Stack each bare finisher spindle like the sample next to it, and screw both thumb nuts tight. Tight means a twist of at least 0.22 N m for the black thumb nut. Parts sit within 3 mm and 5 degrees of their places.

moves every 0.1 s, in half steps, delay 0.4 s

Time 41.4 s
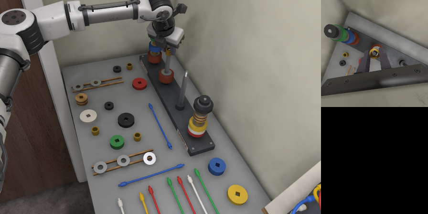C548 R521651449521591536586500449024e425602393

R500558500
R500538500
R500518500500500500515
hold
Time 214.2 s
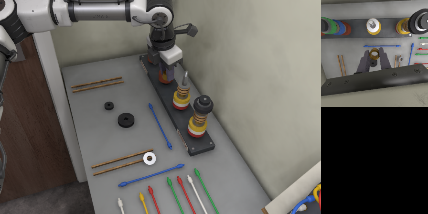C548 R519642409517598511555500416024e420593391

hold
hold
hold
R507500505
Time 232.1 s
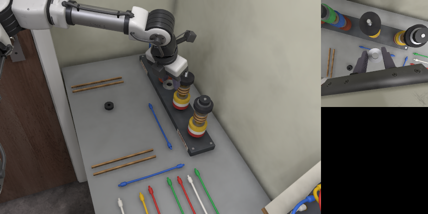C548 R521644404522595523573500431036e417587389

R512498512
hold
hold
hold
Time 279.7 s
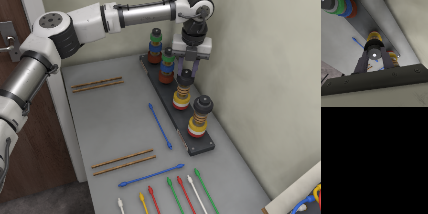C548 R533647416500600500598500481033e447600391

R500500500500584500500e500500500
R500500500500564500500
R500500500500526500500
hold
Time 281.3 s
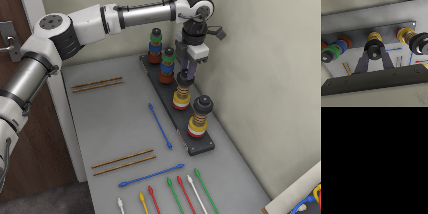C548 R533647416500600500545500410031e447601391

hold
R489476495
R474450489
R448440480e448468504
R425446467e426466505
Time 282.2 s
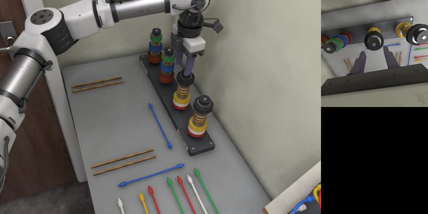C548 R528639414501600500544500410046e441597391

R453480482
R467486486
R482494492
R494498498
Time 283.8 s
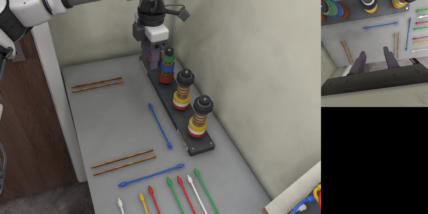C548 R503627404500600500544500410046e416592391

done
